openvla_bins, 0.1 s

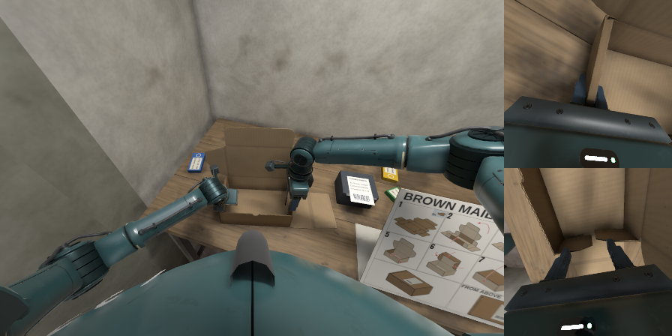R 133 100 645, -2 68 73, 2 -73 68, 67. L -100 119 710, 2 27 96, 100 3 -3, 10. Base. Head 0 48. Camera 631, 0 -67 -74

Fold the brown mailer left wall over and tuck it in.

128 128 128 128 128 128 155 128 128 128 128 128 128 21 128 128 128 128 128
